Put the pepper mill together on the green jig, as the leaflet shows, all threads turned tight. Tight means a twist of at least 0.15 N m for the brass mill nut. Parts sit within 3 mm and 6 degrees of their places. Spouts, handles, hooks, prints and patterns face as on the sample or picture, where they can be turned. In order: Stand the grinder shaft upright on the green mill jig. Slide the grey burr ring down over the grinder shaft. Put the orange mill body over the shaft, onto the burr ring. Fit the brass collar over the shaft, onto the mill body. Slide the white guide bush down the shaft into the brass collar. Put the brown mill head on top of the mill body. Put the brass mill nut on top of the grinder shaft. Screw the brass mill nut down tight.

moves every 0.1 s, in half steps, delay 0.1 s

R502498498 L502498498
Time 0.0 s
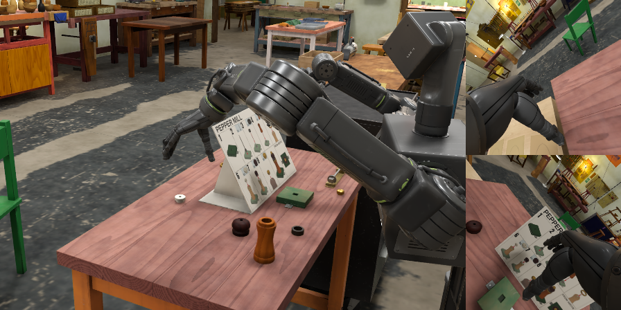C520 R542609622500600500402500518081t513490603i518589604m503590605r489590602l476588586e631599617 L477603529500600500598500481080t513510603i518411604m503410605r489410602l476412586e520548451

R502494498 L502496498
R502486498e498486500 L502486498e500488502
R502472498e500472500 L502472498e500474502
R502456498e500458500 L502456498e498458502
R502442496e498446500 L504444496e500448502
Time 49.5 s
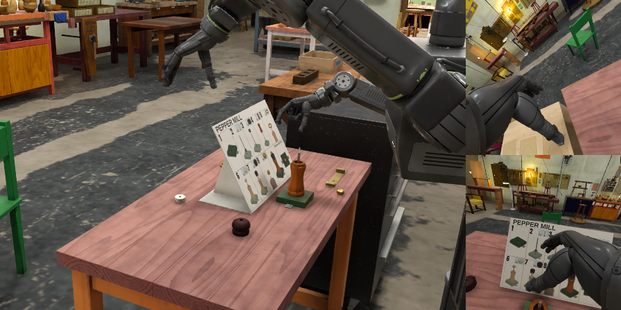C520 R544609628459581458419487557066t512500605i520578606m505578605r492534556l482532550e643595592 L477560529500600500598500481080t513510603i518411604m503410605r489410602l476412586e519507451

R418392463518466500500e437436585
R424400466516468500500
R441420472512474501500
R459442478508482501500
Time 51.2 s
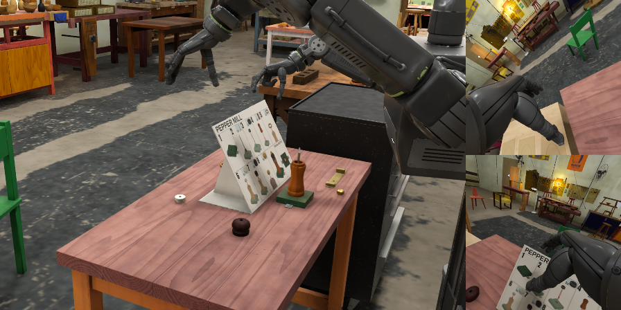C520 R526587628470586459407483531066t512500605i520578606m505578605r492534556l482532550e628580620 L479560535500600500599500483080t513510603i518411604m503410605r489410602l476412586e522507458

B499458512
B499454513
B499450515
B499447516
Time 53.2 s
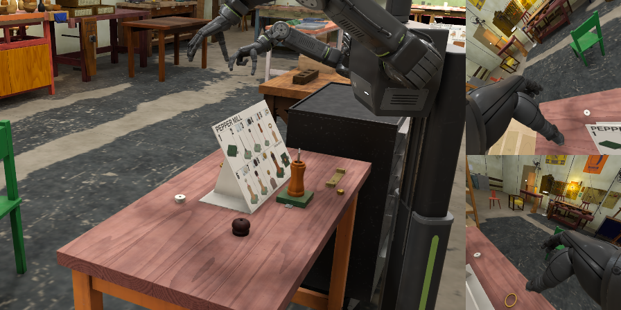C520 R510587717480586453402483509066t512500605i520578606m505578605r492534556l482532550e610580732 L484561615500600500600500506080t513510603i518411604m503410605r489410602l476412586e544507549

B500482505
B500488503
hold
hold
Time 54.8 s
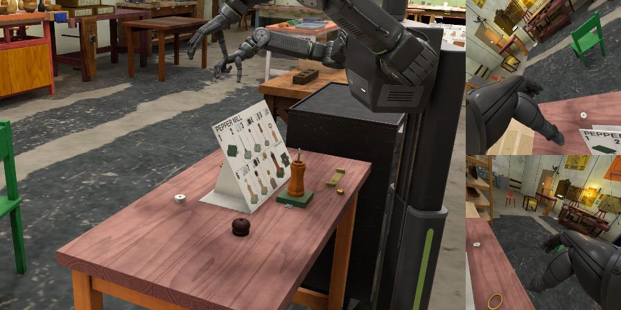C520 R496598720489590457403482487066t512500605i520578606m505578605r492534556l482532550e597573741 L483560619500600500600500507080t513510603i518411604m503410605r489410602l476412586e544507554

R454604487525460505500
R463608476523458506500
R474614463523456506500
R483618456523454506500
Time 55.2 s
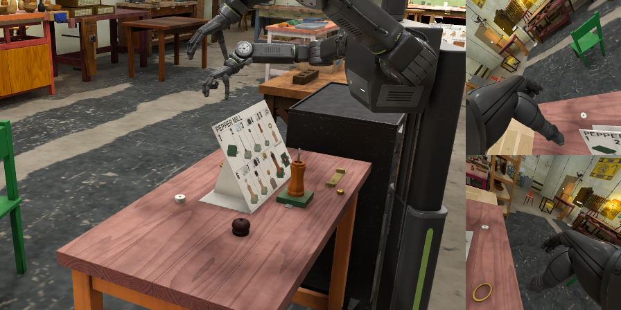C520 R487617719496595468410483461066t512500605i520578606m505578605r492534556l482532550e582578737 L484560619500600500600500507080t513510603i518411604m503410605r489410602l476412586e544506554

R499616452523454506500
R515612450523456506500
R533606448523456506500
R549600446523456506500
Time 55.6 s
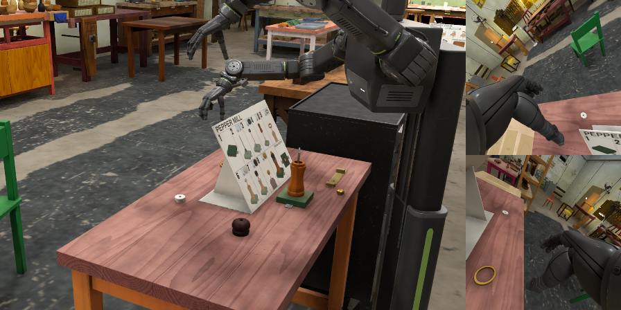C520 R486634713499597477421486440066t512500605i520578606m505578605r492534556l482532550e576586731 L483560619500600500600500507080t513510603i518411604m503410605r489410602l476412586e544506554

R564594443523456504500
R572590442523456504500
R562582441521458504500
R546574443519462504500
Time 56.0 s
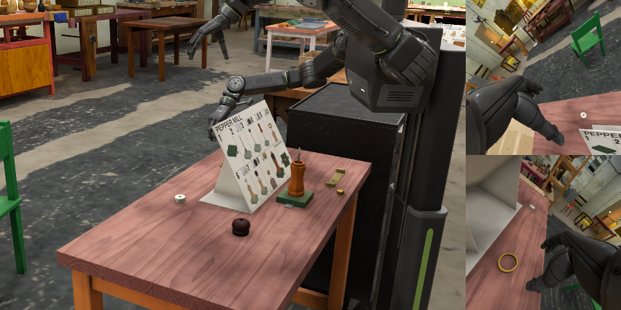C520 R494650705501599490439493421066t512500605i520578606m505578605r492534556l482532550e578592729 L483560619500600500600500507080t513510603i518411604m503410605r489410602l476412586e544506554

R527558451514470502500
R512542462510480501500
R504522477506488501500
R503510488
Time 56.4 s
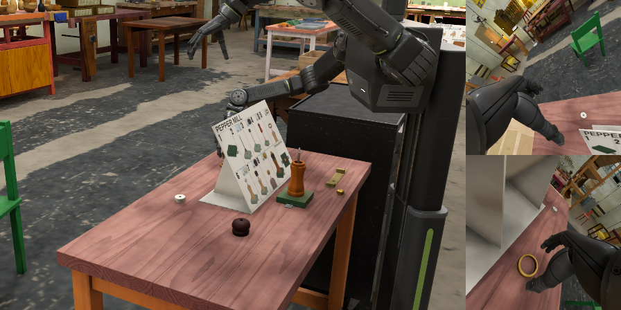C520 R500661697500600499454499411066t512500605i520578606m505578605r492534556l482532550e579596726 L483560619500600500600500507080t513510603i518411604m503410605r489410602l476412586e544506554

hold
hold
hold
hold
R502506498
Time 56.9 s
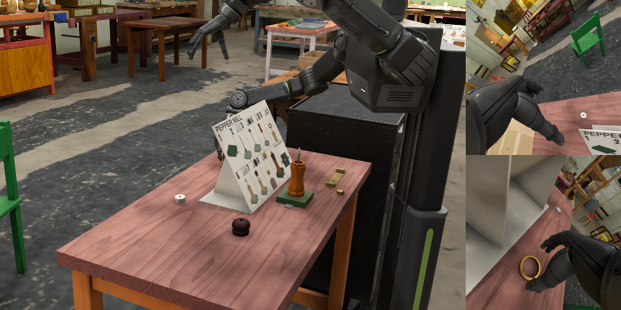C520 R500662696500600500456500410066t512500605i520578606m505578605r492534556l482532550e578596725 L484560619500600500600500507080t513510603i518411604m503410605r489410602l476412586e544506554

R502516498
R502532496
R502540496498500500500t500501500m500497500
R502538498t500504500i500498500m500495500
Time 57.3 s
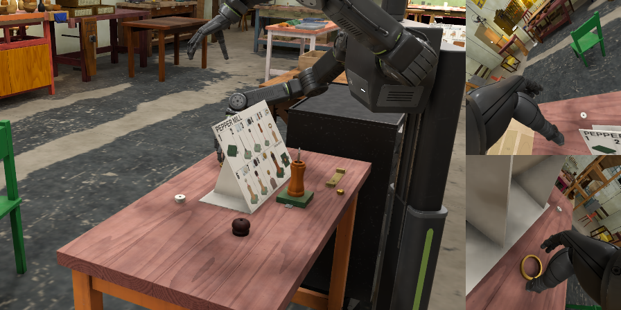C520 R500665696500600500456500410066t512500605i520578606m505578605r492534556l482532550e578598724 L483560619500600500600500507080t513510603i518411604m503410605r489410602l476412586e544506554

R502530498
R502518498t500504500m500495500
Rt500503500i500498500m500495500
Rt500503500m500495500
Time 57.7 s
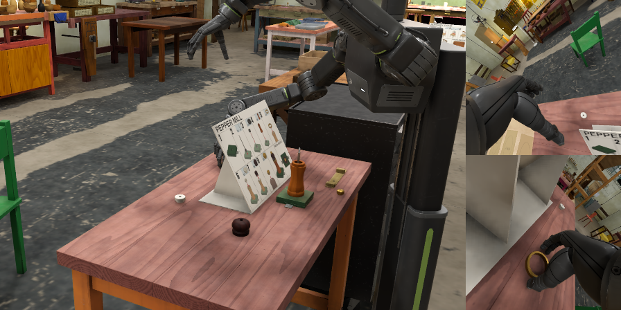C520 R500670696500600499456499410059t513504605i520577606m505573605r492534556l482532550e577600721 L483560619500600500600500507080t513510603i518411604m503410605r489410602l476412586e544506554

Rt500503500i500498500m500495500
Rt500504500i500498500m500495500
Rm500495500
Rt500504500i500498500m500495500
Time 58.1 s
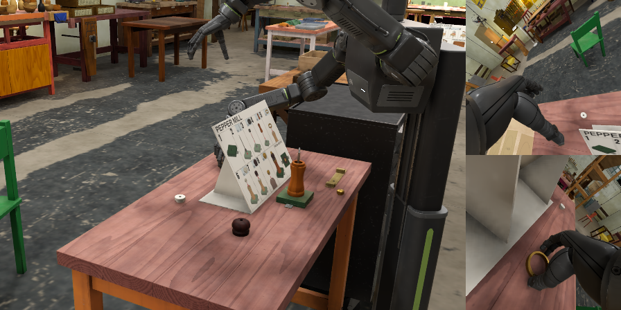C520 R500671695500600499456499410053t512506605i520574606m505568605r492534556l482532550e576600721 L484560619500600500600500507080t513510603i518411604m503410605r489410602l476412586e544506554

Rt500504500i500498500m500495500
Rt500499500m501500500
Ri500497500
hold
hold
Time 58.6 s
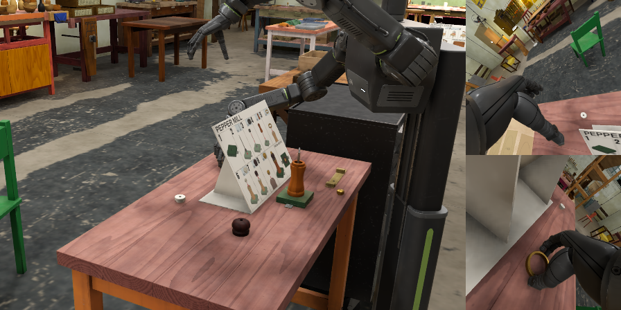C520 R500671695500600499456499410050t513506605i520571606m506566605r492534556l482532550e576601721 L483560619500600500600500507080t513510603i518411604m503410605r489410602l476412586e544507554

Ri500497500
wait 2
Ri500496500
hold
Ri500495500
Ri500494499m499500500
hold
Ri499499500
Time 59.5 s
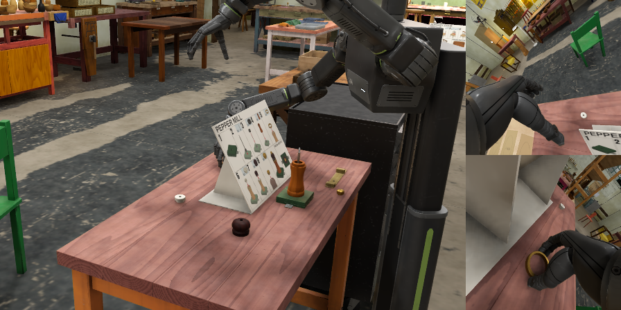C520 R500671695500600499456499410048t512506605i520566606m506566605r492534556l482532550e576601721 L483560619500600500600500507080t513510603i518411604m503410605r489410602l476412586e544506554

Rt501507500i499498500m500497500r500500499l500500499
Rt501514499i499495499m500494499r500500497l501500498
R502492500t501517499i499492499m500492499 L505500491
R500480500l501500498 L508502479500502502500
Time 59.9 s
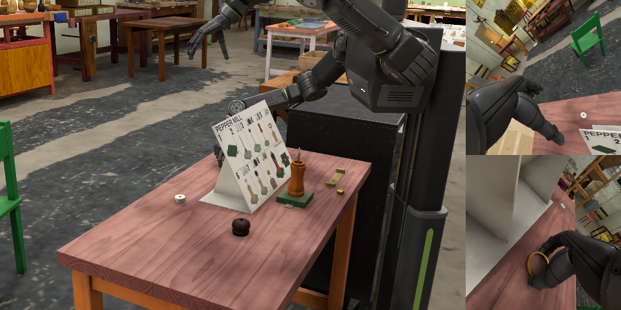C520 R500671695500600499456499410046t513507605i520565606m505565605r492534555l482533549e576600721 L484560619500600500600500507080t513510603i518411604m503410605r489410602l476412586e544506554

R500452502t500516498i499490498m500492498r500500498l501500498 L515504454500504504500
R501420508496500502500r500500498 L524506423501506508500
R504392520490500505500r500500498l500500498e517450546 L533510394501510510500e535496394
R506374534485500508500 L541512373501512512500e549500374
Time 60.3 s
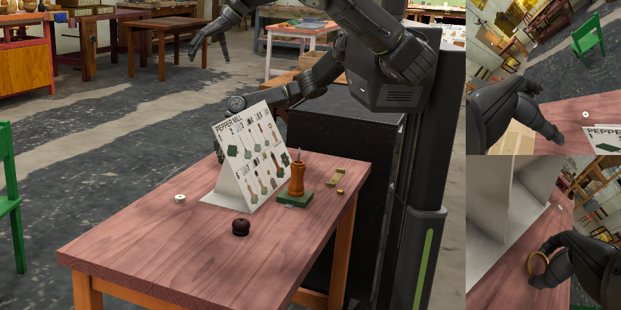C520 R499663697500600498456498410044t512507604i520564605m505564605r492534552l483533547e579596725 L485561612498600500600502505080t513510603i518411604m503410605r489410602l476412586e547506543

R505364546479500508500t502517499r500500498l500500498 L543514363501512512500e560510363
R504360552477500511500 L545516358501512512500e569524360
R504358556475500511500 L545518358501514512500e578536361
R504358556475500513500t501517498i499492499m500494498r500501498l500501499 L545518356501514512500e590548364
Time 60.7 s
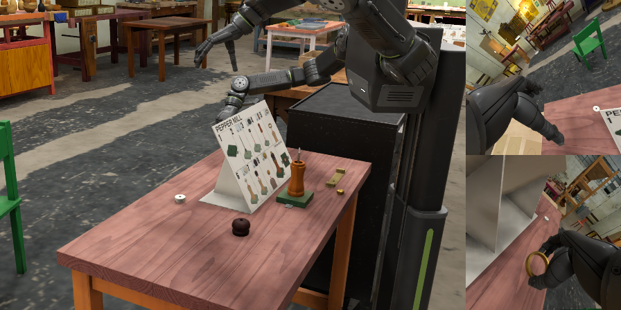C520 R500645702495599489456488411044t512507605i520564605m505564605r492534550l482533545e582588732 L490563593491600501600509499080t513510603i518411604m503410605r489410602l476412586e555507526

R504360554475500513500 L545518356501514512500e598560369
R504368552477500511500 L547518354501512512500e609574376
R505388544481500508500 L547518356501514512500e616596385
R504416534485500508500e502462516 L545518356502512514500e624614396
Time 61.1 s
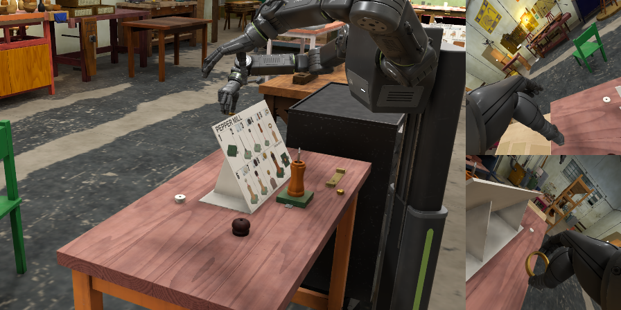C520 R500623711489597476457474413044t512508604i520564605m505564605r492535548l482534544e586579737 L497566570484599503598516491080t513510603i518411604m503410605r489410602l476412586e570516504

R502446520i499490499m500493499r500501499l500501499e499468512 L545518356502512514500
Re497480506 L543518357502512514500
R502486504 L545518354499512512500
L545518354499514512500
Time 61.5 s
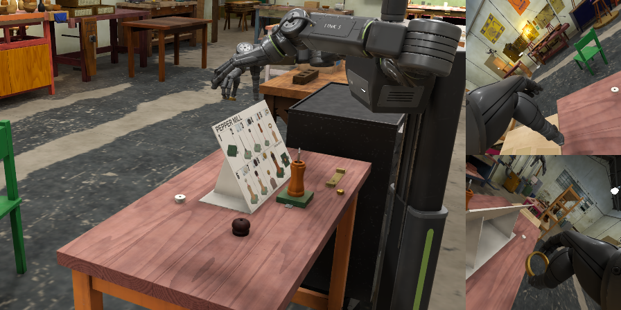C520 R500612715486594470458467415044t512507604i520564606m505564605r492535547l482534543e586573739 L504569544476597506595525483080t513510603i518411604m503410605r489410602l476412586e596539487

L543518359499512512500
L540518367501512512500
L534516388501510510500
R502500500 L527512415499508508500
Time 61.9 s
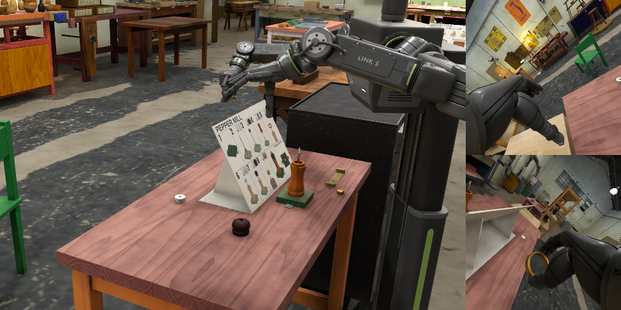C520 R500611715486594470458467415044t512507604i520564606m505564605r492536547l482535543e586573739 L510572522470595509592531477080t513510603i518411604m503410605r489410602l476412586e614556486

L518506446
L511502471498502504500
hold
hold
